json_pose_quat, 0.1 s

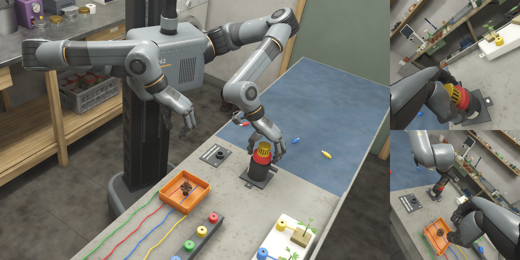R 495 -200 234, 0 0 -100, 71 70 0, 26, tips 17 26 124, 25 68 125, 6 68 124, -15 69 121. L 589 79 103, 0 0 -100, -77 -64 0, 64, tips 17 -6 123, 27 -86 125, 6 -87 124, -16 -87 121. Base. Camera 1234 -654 887, -65 46 -60, 51 86 10
{"right": {"position": [0.495, -0.200, 0.234], "rotation": [0.001, -0.385, -0.923, 0.001], "gripper": 0.026, "thumb": [0.017, 0.026, 0.124], "index": [0.025, 0.068, 0.125], "middle": [0.006, 0.068, 0.124], "ring": [-0.015, 0.069, 0.121]}, "left": {"position": [0.589, 0.079, 0.103], "rotation": [0.002, 0.906, -0.424, 0.000], "gripper": 0.064, "thumb": [0.017, -0.006, 0.123], "index": [0.027, -0.086, 0.125], "middle": [0.006, -0.087, 0.124], "ring": [-0.016, -0.087, 0.121]}, "base": [0.000, 0.000, 0.000]}

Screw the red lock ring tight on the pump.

{"right": {"ring": [-0.014, 0.069, 0.121]}, "left": {"position": [0.590, 0.078, 0.103], "rotation": [0.001, 0.981, -0.192, -0.002], "thumb": [0.017, -0.005, 0.123]}}
